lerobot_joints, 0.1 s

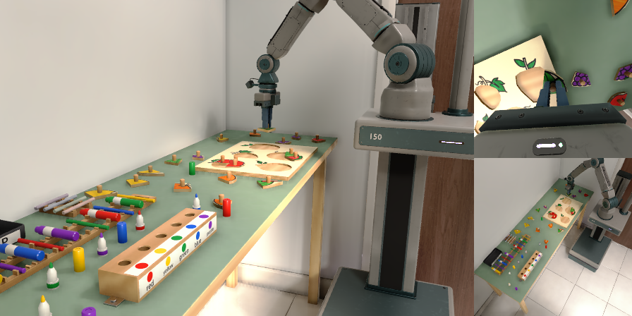R joints 118 43 15 104 -19 35 13, -85 -490 86, -1 -1 -100, -97 24 0, 11. Torso joints 534. Base. Camera 1512 69 369, -89 -38 -24, -39 92 1
{"j1.pos": 117.7, "j2.pos": 43.4, "j3.pos": 15.0, "j4.pos": 104.0, "j5.pos": -18.6, "j6.pos": 34.6, "j7.pos": 12.7, "grip.pos": 10, "t1.pos": 534.4, "forward.pos": 0.0, "left.pos": 0.0, "turn_left.pos": 0.0}

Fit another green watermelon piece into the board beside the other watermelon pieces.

{"j1.pos": 114.2, "j2.pos": 39.1, "j3.pos": 16.1, "j4.pos": 113.5, "j5.pos": -20.0, "j6.pos": 29.7, "j7.pos": 11.9, "grip.pos": 0, "t1.pos": 534.4, "forward.pos": 0.0, "left.pos": 0.0, "turn_left.pos": 0.0}
